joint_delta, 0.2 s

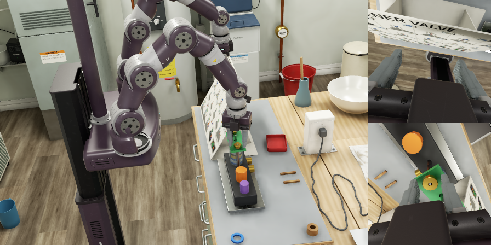R joints -10 24 17 107 0 31 123, 423 -122 194, 0 0 -100, -92 39 0, 40. L joints 7 17 2 109 0 51 -7, 426 235 312, 0 0 -100, 0 -100 0, 94. Torso joints 867. Base. Camera 221 -1419 1131, 1 84 -54, 99 -7 -9

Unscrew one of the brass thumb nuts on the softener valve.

R500540452532499473499500 L500488525486500501500500 T501 B500500500
